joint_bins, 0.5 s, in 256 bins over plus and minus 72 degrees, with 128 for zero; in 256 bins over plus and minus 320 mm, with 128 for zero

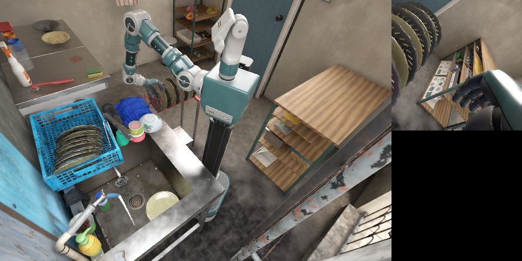R joints 10 121 -96 107 -52 66 -32, -72 -468 393, -12 39 -91, -92 31 25, 52, tips 15 13 125, 21 80 125, 4 80 126, -12 81 122, -27 82 109. Torso joints 732. Base. Camera 771 194 1251, -61 -26 -75, -48 87 9

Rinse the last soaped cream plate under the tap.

143 122 124 146 157 117 139 139 128 128 128 128 128 128 128 128 128 128 128 128 128 128 128 128 128 128 128
